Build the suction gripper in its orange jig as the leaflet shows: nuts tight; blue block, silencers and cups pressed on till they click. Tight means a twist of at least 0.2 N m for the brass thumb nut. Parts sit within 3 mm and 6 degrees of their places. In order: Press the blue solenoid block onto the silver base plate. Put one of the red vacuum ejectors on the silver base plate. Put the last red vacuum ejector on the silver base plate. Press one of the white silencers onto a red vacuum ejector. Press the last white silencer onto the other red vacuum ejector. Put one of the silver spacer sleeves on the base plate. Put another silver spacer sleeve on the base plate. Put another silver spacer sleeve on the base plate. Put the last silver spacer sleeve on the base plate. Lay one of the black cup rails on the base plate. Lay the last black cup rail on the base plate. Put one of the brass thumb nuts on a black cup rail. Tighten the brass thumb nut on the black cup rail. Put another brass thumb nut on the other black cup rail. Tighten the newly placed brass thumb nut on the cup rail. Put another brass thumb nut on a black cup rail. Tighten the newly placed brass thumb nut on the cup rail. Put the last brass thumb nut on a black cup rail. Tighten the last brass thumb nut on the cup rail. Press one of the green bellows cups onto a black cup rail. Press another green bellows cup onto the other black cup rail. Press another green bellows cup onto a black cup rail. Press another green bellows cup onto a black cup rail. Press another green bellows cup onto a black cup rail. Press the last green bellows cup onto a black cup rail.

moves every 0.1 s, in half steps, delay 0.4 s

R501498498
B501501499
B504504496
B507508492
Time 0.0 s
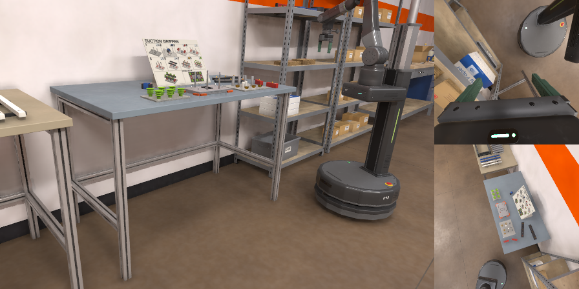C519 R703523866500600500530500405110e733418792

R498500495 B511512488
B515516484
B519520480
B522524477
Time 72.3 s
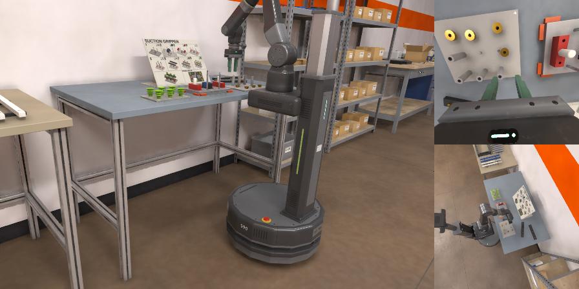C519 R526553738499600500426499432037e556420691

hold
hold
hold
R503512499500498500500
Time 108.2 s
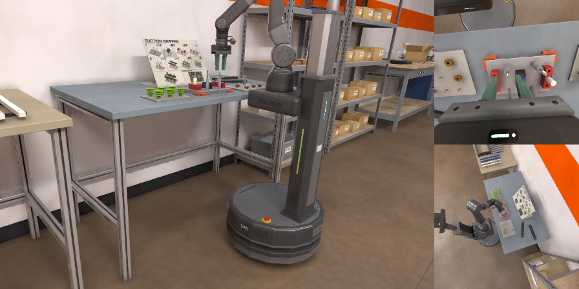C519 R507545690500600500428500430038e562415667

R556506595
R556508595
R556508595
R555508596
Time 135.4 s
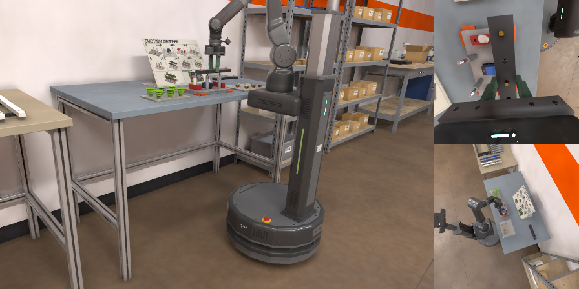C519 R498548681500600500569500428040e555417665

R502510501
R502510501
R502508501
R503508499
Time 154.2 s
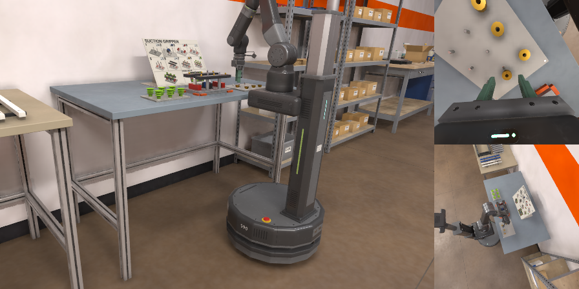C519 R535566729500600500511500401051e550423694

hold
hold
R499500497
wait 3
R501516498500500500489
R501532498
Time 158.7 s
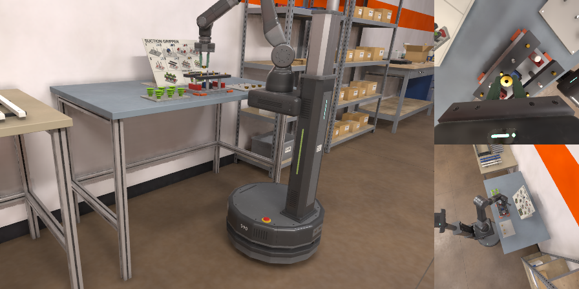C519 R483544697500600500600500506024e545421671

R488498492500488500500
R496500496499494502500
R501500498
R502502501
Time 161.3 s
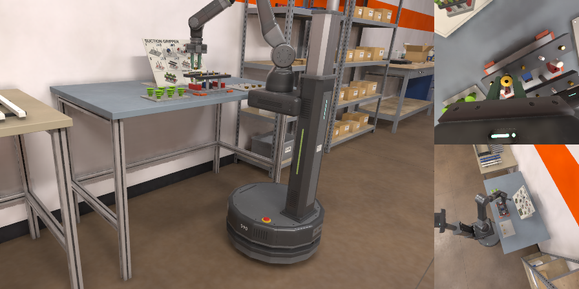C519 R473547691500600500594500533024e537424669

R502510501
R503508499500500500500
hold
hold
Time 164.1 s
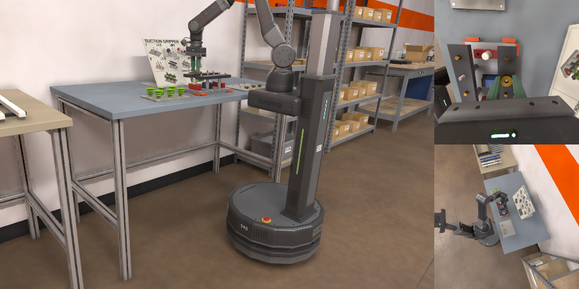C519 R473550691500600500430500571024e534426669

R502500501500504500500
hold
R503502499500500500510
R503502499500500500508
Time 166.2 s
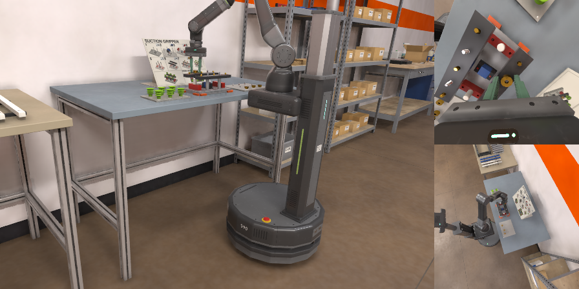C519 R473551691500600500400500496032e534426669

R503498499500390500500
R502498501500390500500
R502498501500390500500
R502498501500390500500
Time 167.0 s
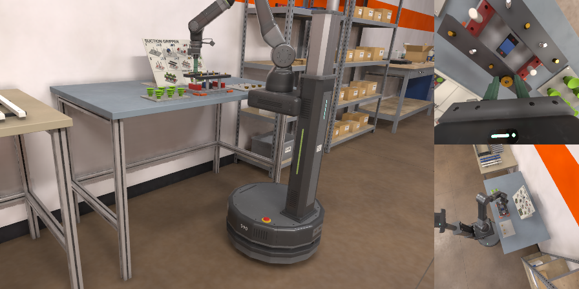C519 R473550691500600500514500401032e534426669

R502498501500390500500
R503498499500390500500
R503498499500390500500
R502498501499390502500
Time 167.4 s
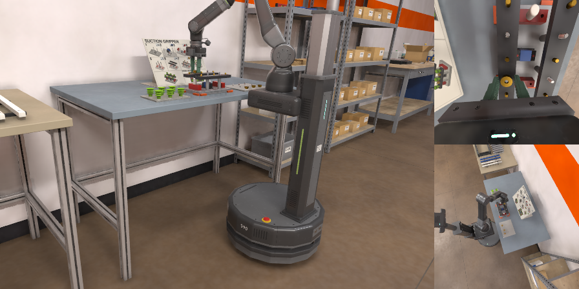C519 R473551691500600500583500444032e534426669

R502498501499390502500
R502498501500388500500
R503498499500388500500
R503500499500398500500
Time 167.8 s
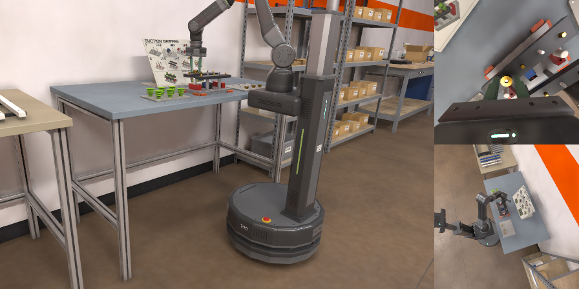C519 R473550691501600500597500523032e534426669

R504498502500436500500
R502498501
hold
hold
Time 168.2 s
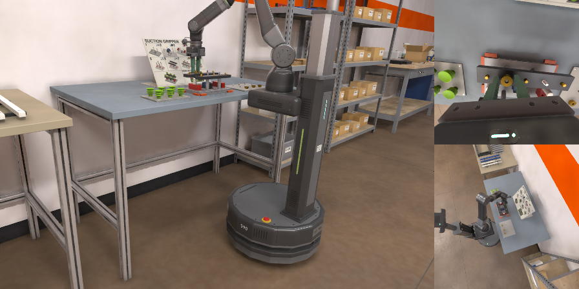C519 R473550691501600500548500587032e534426669

R503498499499500502467
hold
R504500502
hold
hold
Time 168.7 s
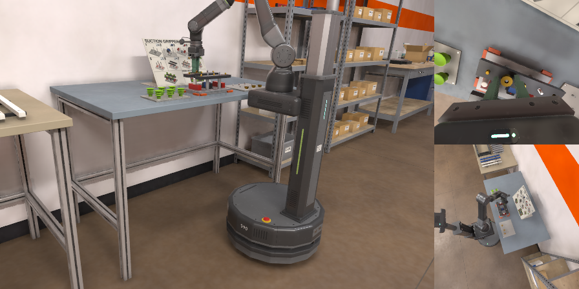C519 R473550691501600500531500595032e534426669

hold
R502498501502508501500
R502498501500546500500
R502498501500586500500
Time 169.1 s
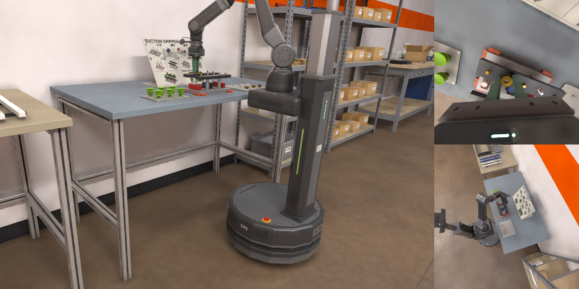C519 R473550691500600499531501595024e534426670

R502498501500606500500
R502498501500610500500
R502498501500610500500
R502498501500610500500
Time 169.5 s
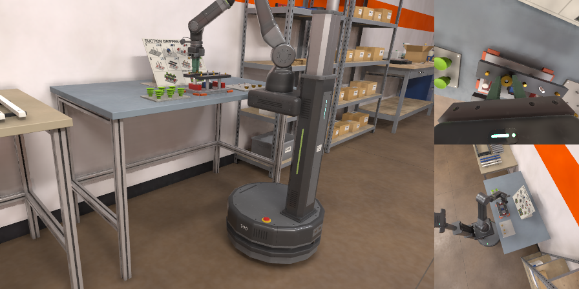C519 R473550691500600500545500589023e534426669

R502498501500612500500
R502498501500612500500
R502498501500610500500
R502498501500610500500
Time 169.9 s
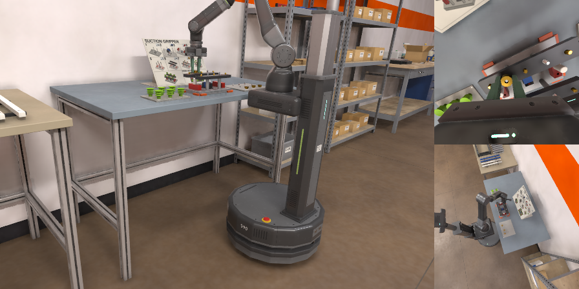C519 R473550691500600500596500529023e534426669

R502498501500610500500
R502498501500610500500
R502498501500612500500
R503498499499612502500
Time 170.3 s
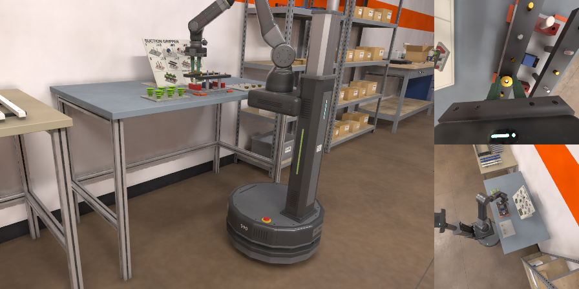C519 R473551691500600500586500449023e534426669

R503498499499610502500
R503498499500610500500
R504498500500610500500
R503498499500610500500
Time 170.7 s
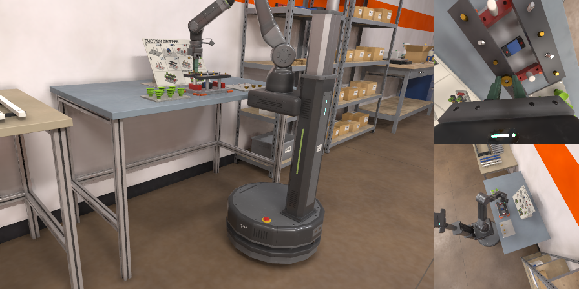C519 R473551691500600500520500402023e534426669

R503498499500612500500
R503498499499612502500
R503498499500610500500
R503498499500610500500
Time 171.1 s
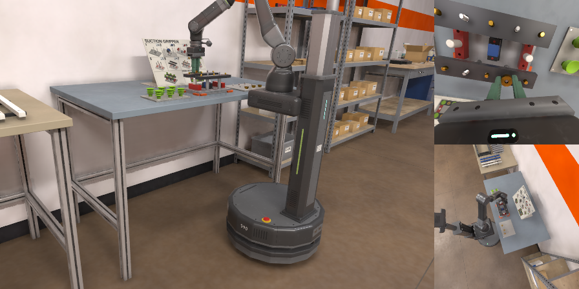C519 R473551691500600500441500419023e534426669

R503498499499610502500
R503498499500610500500
R503498499500612500500
R503498499499612502500
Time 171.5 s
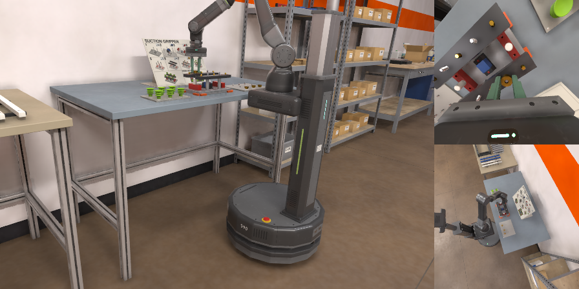C519 R473551691500600500401500490023e534426669

R503498499500610500500
R503498499500602500500
R502498501500564500500
R502498501500524500500
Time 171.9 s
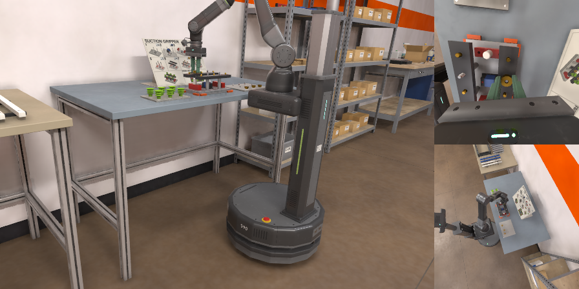C519 R473551691501600500426500567023e534426669

hold
hold
R503498499500500500510
hold
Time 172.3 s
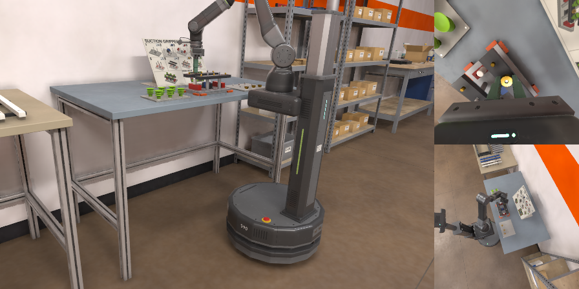C519 R473551691501600500485500599023e534426669

hold
hold
R502498501500492500500
R502498501500454500500
R502500501499412502500
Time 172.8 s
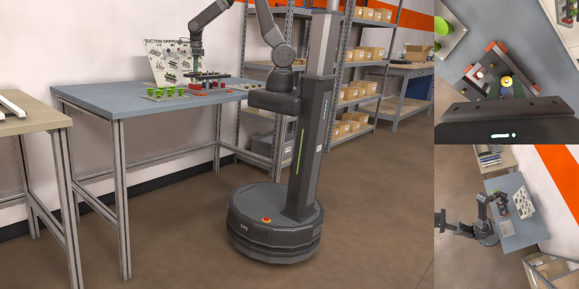C519 R473551691501600500487500599024e534426669

R502500501499392502500
R504498502500390500500
R504498500502390501500
R503498499500390500500
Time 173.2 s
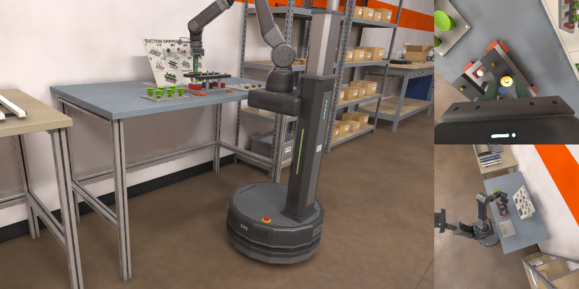C519 R473551691501600500473500596033e534426669

R503498499500390500500
R502500501500388500500
R502500501500388500500
R502498501500390500500
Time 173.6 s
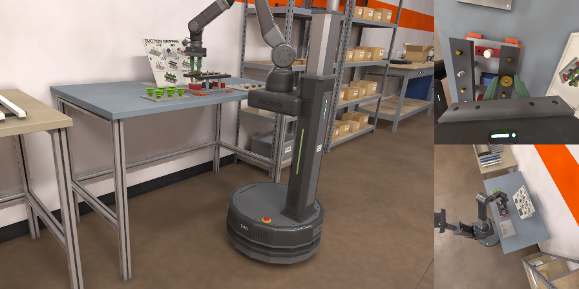C519 R473551691500600500411500546033e534426669

R502498501500390500500
R503498499500390500500
R503498499500390500500
R502498501500390500500
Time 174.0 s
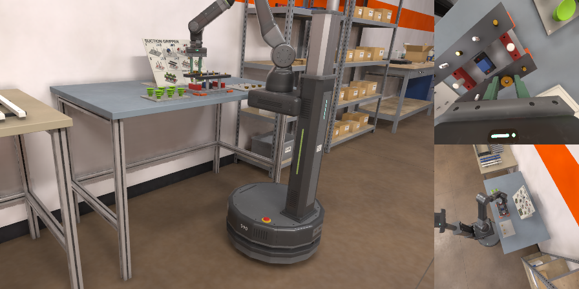C519 R473551691500600500407500464033e534426669

R502500501500390500500
R502500501500390500500
R503498499500388500500
R503498499500388500500
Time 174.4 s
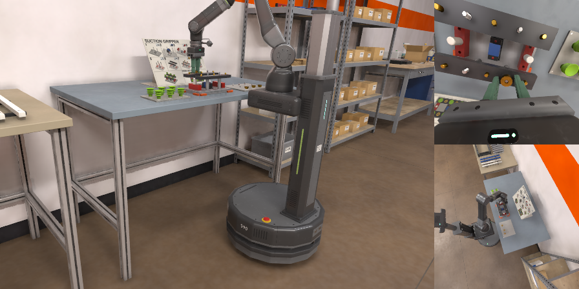C519 R473551691500600500463500407033e534426669

R503498499500390500500
R502498501500390500500
R502498501500390500500
R504500502500390500500
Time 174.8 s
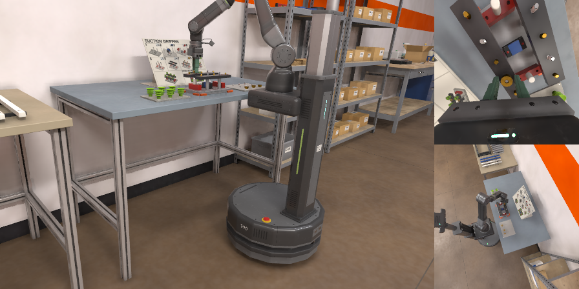C519 R473551691500600500544500410033e534426669

R504500500499390502500
R503498499499390502500
R502498501502390501500
R502498501502388501500
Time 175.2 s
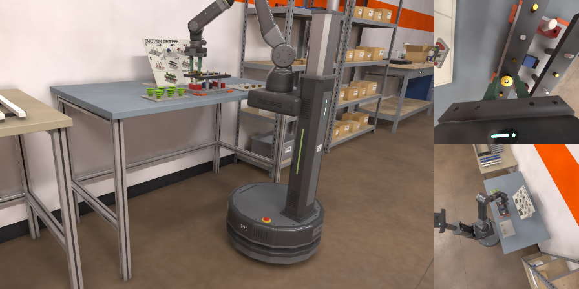C519 R473551691501600500596499472033e534426669

R503498499500388500500
R502498501500398500500
R502500501500436500500
hold
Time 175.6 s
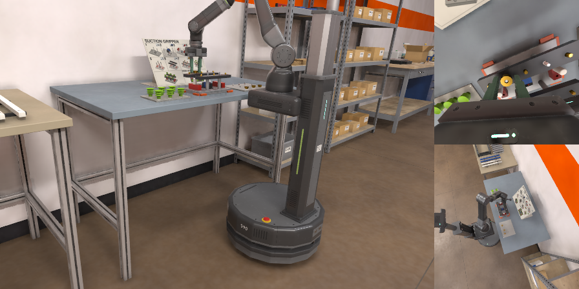C519 R473551691500600500585500552033e534426669

hold
hold
R503498499500500500467
hold
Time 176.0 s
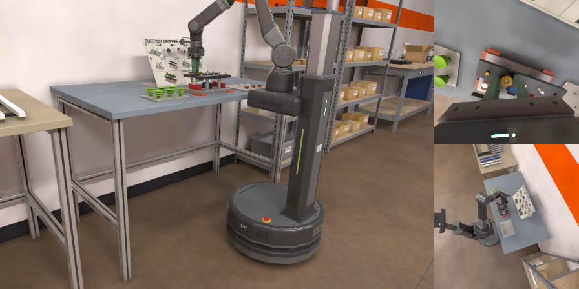C519 R473551691500600500532500595033e534426669

R502498501
hold
hold
hold
R502498501499524502500
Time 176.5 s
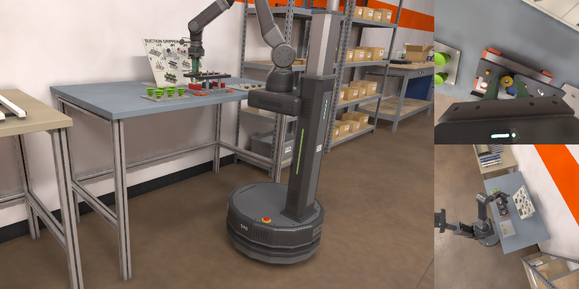C519 R473551691501600500531500595026e534426669

R502498501499568502500
R502498501500600500500
R502498501500610500500
R502498501500610500500
R502498501500610500500
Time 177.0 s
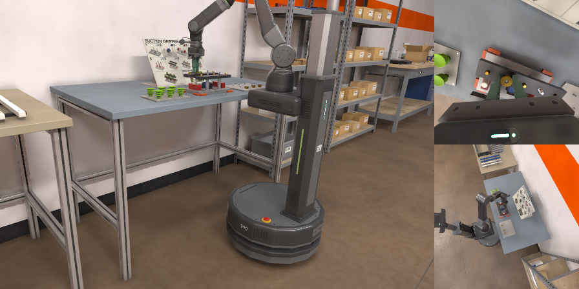C519 R473551691500600500537500593025e534426669

R502498501500612500500
R502498501500612500500
R504498502500610500500
R504498502500610500500
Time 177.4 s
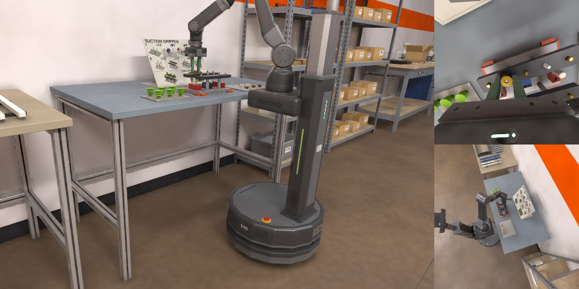C519 R473551691500600500592500539025e534426669

R504498502500610500500
R504498502500610500500
R504498502500610500500
R504498502500612500500
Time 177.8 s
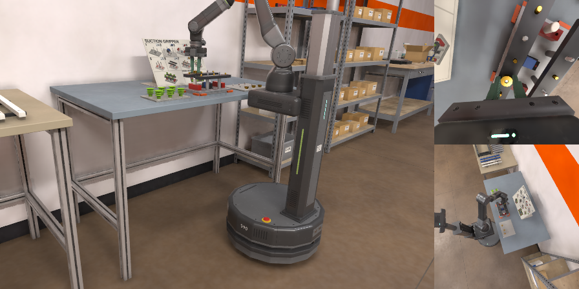C519 R473551691500600500591500458025e534426669

R504498502500612500500
R504498502500610500500
R504498500500610500500
R504498500500610500500
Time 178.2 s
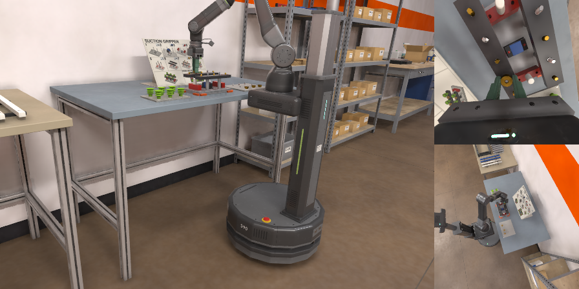C519 R473551691500600500530500405025e534426670

R504498500500610500500
R504498500500610500500
R504498500500612500500
R503498499500612500500
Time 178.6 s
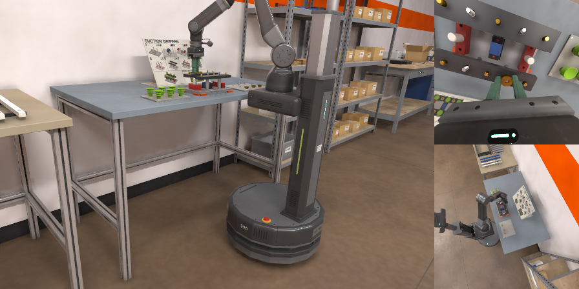C519 R473551691500600500450500414025e534426669

R503498499500610500500
R503498499500610500500
R502498501500610500500
R502498501500610500500
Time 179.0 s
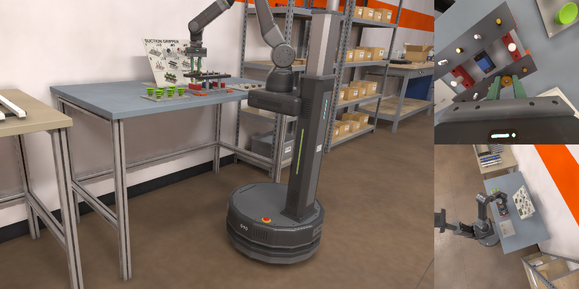C519 R473551691500600500402500479025e534426669

R502498501500610500500
R502498501500612500500
R502498501500586500500
R502498501500542500500
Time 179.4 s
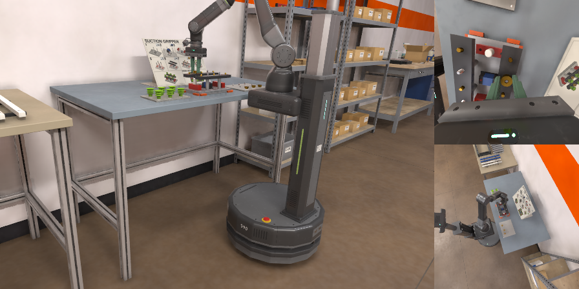C519 R473551691500600500419500558025e534426669

hold
hold
R502498501500500500510
R502498501500500500508
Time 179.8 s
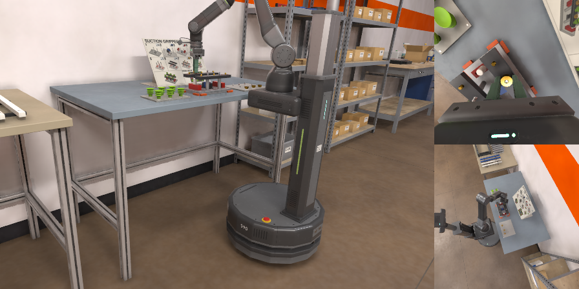C519 R473551691500600500481500598025e534426669

hold
hold
R503500499500492500500
R503500499500452500500
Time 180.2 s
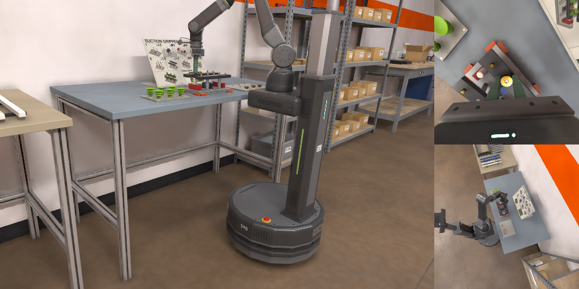C519 R473551691500600500487500599025e534426669

R504498500500412500500
R504498502500394500500
R502498501500390500500
R502500501500390500500
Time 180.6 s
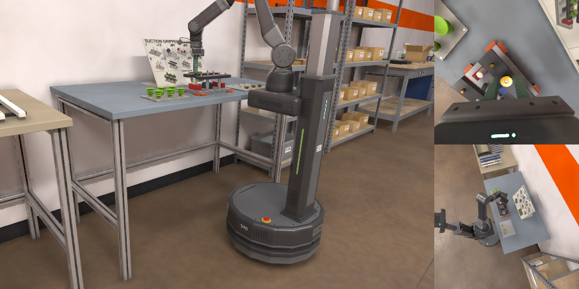C519 R473551691500600500484500599033e534426669

R503498499500390500500
R503498499500388500500
R503498499500388500500
R502500501500390500500
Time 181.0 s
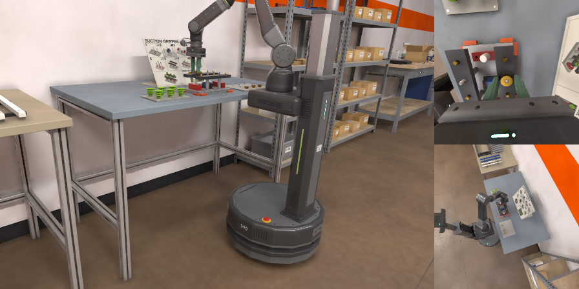C519 R473551691500600501422500563033e534426669

R502498501500390500500
R502498501500390500500
R502498501500390500500
R503500499500390500500
